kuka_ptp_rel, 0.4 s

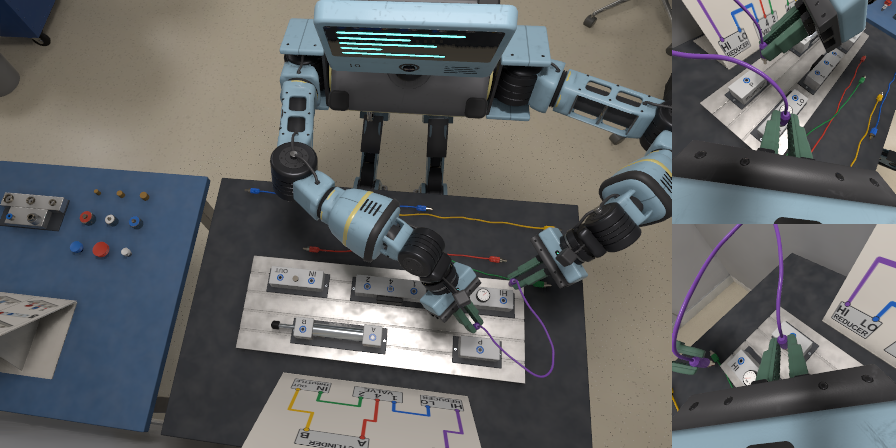R joints 139 -1 -96 66 -90 44 20, 655 174 150, 45 58 -68, 79 -62 0, 12. L joints 136 71 -89 108 -63 55 -28, 555 261 151, 37 -65 -66, -87 -49 -1, 12. Torso joints 273. Base. Camera 856 5 1154, -36 -13 -92, -13 99 -9

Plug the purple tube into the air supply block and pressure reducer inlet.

R: PTP_REL {A1 -4.91, A2 -4.94, A3 -1.35, A4 -8.93, A5 -2.89, A6 -5.31, A7 -1.57}
R: GRIP(0.2)
L: PTP_REL {A1 -5.68, A2 -0.20, A3 -0.43, A4 -2.50, A5 1.40, A6 -5.81, A7 -6.16}
L: GRIP(0.1)
